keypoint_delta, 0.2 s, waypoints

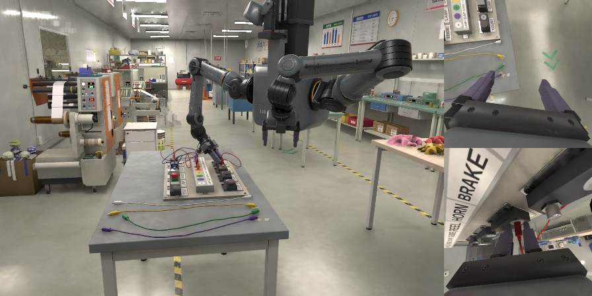R -10 525 1799, 60 71 -37, 52 0 85, 24. L 208 267 1158, 9 87 49, 98 0 -18, 94. Base. Camera 1408, 0 24 97, 100 -1 0

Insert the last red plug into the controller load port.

R496489503 L500500500 B500500500
